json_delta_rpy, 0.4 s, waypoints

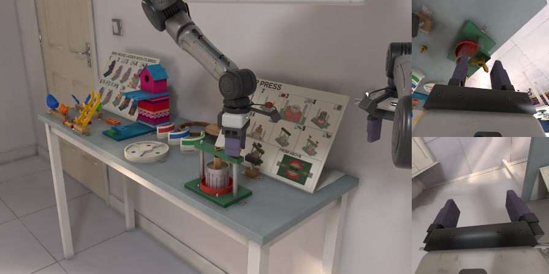R 157 -248 248, -1 -4 -100, 54 84 -4, 94. L 222 128 158, 0 1 -100, -100 -2 0, 46. Base. Camera -732 -133 549, 88 32 -34, 34 -94 0

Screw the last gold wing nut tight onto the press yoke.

{"right": {"position": {"x": 0.4, "y": -0.6, "z": -0.3}}, "left": {"position": {"x": 0.4, "y": -1.9, "z": 18.4}, "rotation": {"roll": -0.1, "pitch": 0.0, "yaw": 3.3}}}
